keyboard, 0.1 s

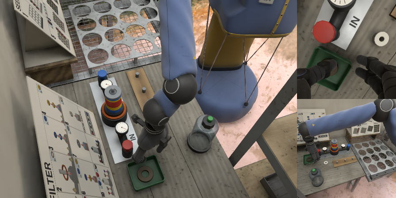R 67 918 407, 0 100 0, 70 0 71, 42, tips 0 -33 176, 15 31 178, -15 32 178. Base. Camera 981, 6 82 56, 100 -7 0

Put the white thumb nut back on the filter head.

> d1 w11 q4
